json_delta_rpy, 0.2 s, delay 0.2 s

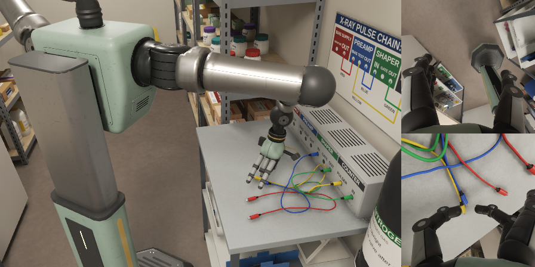R 311 -442 53, -15 9 -99, -98 15 16, 22, tips 0 -21 129, 23 102 129, 0 19 130, -23 103 129. L 372 357 327, 0 0 -100, 0 -100 0, 126, tips 0 76 145, 23 -74 147, 0 -74 147, -23 -74 147. Camera -593 -688 819, 73 42 -54, 47 -88 -4

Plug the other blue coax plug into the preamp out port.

{"right": {"position": {"x": 5.1, "y": 17.1, "z": -18.2}, "rotation": {"roll": 0.0, "pitch": 0.1, "yaw": 1.8}}, "left": {"position": {"x": 0.5, "y": 0.1, "z": -0.2}}}
